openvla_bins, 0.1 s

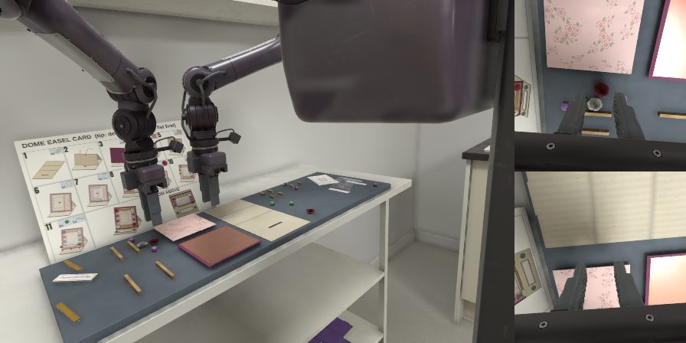R -118 69 782, 7 97 23, 65 13 -75, 30. L -232 102 687, 10 96 25, 65 13 -75, 30. Base. Camera 1221, -8 -97 -24

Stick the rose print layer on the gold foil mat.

128 131 128 128 128 128 70 128 131 129 128 128 128 69 128 128 128
